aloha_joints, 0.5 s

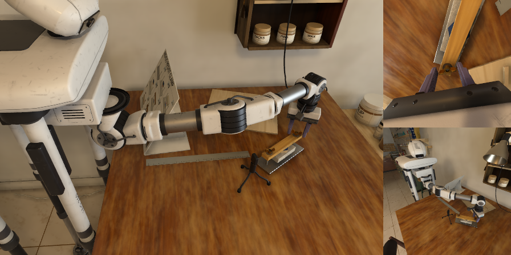R joints 9 100 -103 44 -74 88 148, 913 150 891, -1 0 -100, -92 40 1, 47. Torso joints 584. Base. Camera 444 -659 1616, 4 76 -65, 100 -5 0
[0.157, 1.739, -1.800, 0.773, -1.285, 1.542, 2.575, 0.43, 0.584, 0.000, 0.000, 0.000]

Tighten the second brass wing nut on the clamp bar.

[0.164, 1.720, -1.749, 0.776, -1.331, 1.560, 1.558, 0.43, 0.584, 0.000, 0.000, 0.000]
